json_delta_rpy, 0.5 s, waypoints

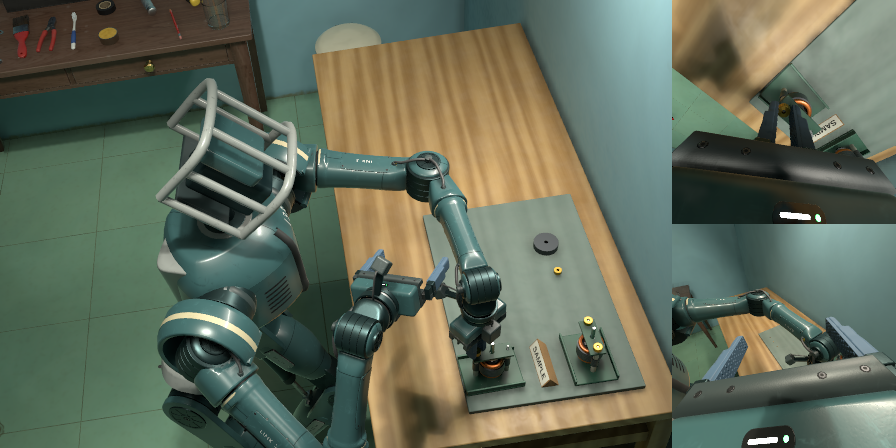R 384 -49 432, 22 94 -25, 96 -17 21, 110. L 495 1 116, -2 1 -100, 58 82 0, 17. Base. Camera 596 -992 1635, -22 63 -75, 97 23 -10

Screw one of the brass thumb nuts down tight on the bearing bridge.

{"right": {"position": {"x": 0.2, "y": -0.1, "z": -0.1}}, "left": {"rotation": {"roll": -0.2, "pitch": -0.2, "yaw": -11.3}, "grip": 0.06}, "base": {"forward": 0.1, "left": 0.4, "turn_left": 0.0}}
